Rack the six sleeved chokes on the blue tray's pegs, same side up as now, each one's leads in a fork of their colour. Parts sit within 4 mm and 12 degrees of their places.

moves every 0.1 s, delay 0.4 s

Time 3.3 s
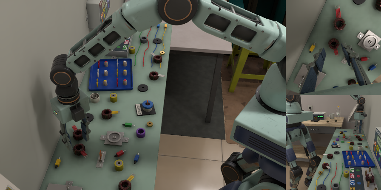C543 R450716431500600500576500564050e522596434

R500505500
R501510501
R501516501
R500520501
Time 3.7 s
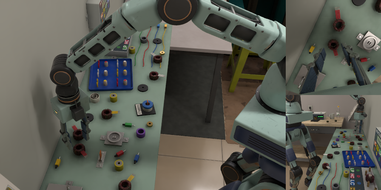C543 R450716432500600500576500564050e522596434

R500519500
R500513500
R500507500
R500502500
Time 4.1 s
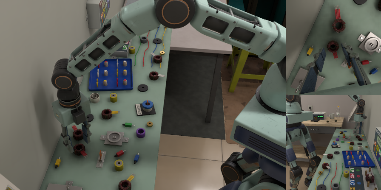C543 R450721432500600500576500564050e521598434

hold
hold
R500500500500499500460
R500500500500499500460
